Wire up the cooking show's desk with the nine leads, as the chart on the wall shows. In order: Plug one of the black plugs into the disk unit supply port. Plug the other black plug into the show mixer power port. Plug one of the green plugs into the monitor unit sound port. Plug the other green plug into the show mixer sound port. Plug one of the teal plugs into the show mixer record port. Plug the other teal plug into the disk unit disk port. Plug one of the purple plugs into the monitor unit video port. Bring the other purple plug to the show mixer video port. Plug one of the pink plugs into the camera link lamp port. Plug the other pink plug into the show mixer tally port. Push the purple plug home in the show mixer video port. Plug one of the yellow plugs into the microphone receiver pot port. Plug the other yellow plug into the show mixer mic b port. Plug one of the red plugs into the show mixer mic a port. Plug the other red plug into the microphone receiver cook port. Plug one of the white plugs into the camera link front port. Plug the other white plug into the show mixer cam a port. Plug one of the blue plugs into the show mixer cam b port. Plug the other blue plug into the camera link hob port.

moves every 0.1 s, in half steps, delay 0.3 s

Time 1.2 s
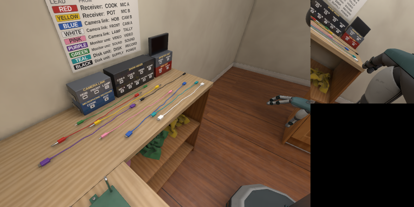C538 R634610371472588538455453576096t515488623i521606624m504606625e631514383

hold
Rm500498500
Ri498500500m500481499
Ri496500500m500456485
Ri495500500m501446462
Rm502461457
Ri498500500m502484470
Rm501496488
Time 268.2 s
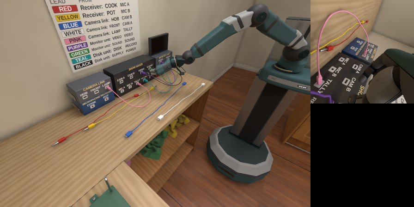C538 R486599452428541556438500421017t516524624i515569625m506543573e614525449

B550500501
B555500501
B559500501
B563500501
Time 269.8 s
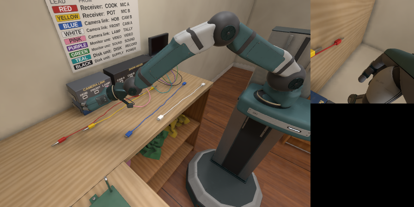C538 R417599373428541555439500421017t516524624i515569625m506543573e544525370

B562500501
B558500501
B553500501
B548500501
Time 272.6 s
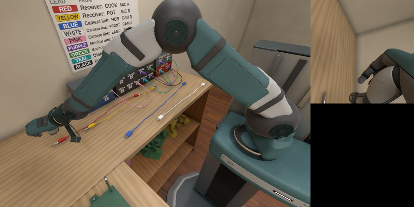C538 R392609341463586536409474468013t515527624i515567625m506544574e505514327

R565528578448560493500
R565528578450560492500
R563530574454560492500
R552528561464550495500
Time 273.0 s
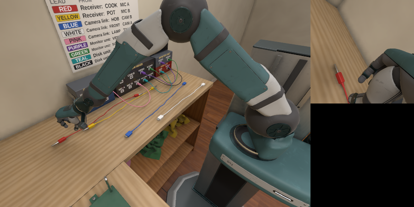C538 R407615356480598508404478518014t515526625i515567625m506543574e509511335

R537524546475536497500
R520516524487520499500
R509506512
hold
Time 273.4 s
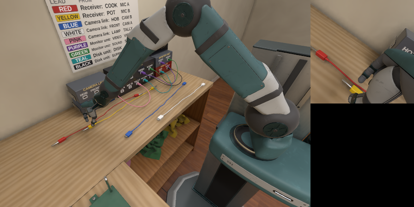C538 R419621369482597483420496560014t515526625i515567625m506543574e512510342

hold
R488504503500500500500
R476510505499502503500
R470522505497504503500
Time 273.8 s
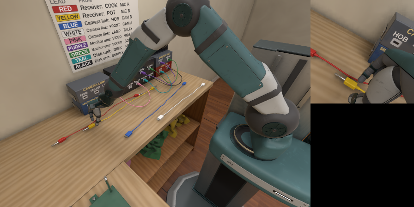C538 R422623372481596479426500568014t515526625i515567625m506543574e513510344

R470530505
R483532505
R494526502
R500514500
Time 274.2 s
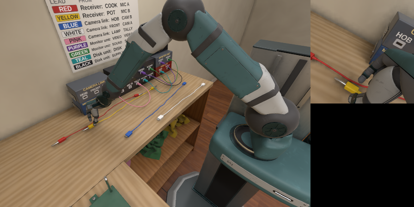C538 R418626373479595478427500569014t515526625i515567625m506543574e510514345

R500504500t500507500i500496500
hold
Rt500506500i500496500
Rt500505500i500495500
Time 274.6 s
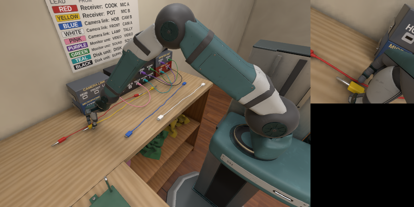C538 R415631373479595478427500569014t515526625i515567625m506543574e507518346

Rt500505500i500495500
Rt500505500i501495500
Ri501494500
Rt500504499i501495499m500500499
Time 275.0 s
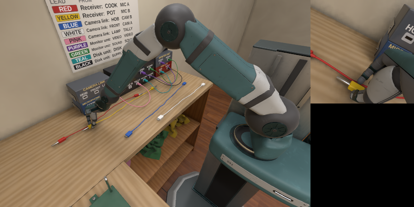C538 R415631374479595478427500569005t515533625i515564626m506543574e507518346

R501502497498502501500t500505498i500494498m500500498
R502502499494510507500t500506498m500500497
R504502500488518513500i501494499
R504504500482526520500
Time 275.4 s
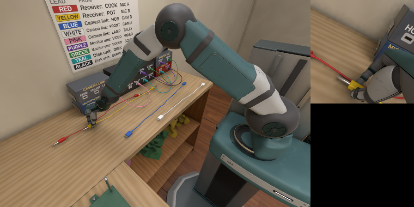C538 R415631374479595478427500569001t515536625i516561626m506543574e507518346

R505504502479532528500
R507506502478532532500
R506506500477530535500
R506506500478528537500
